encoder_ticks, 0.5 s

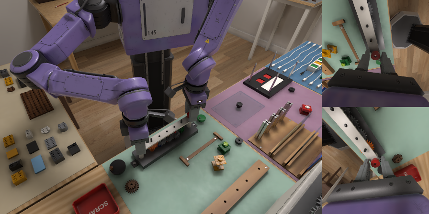R joints 62 52 112 108 -67 -117 -172, 478 -208 887, 0 0 -100, 99 -10 0, 33. L joints 137 -10 37 106 -19 -43 154, 406 -4 888, 0 0 -100, -99 10 0, 33. Torso joints 744. Base. Camera 829 -254 1404, -67 22 -71, 31 95 0
2753,2636,3326,3282,1286,718,88,33,3605,1935,2464,3257,1827,1562,3802,33,744,0,0,2048

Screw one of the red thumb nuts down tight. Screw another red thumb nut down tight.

2801,2645,3273,3281,1292,754,508,0,3543,2012,2521,3255,1685,1493,3497,0,742,0,0,2048
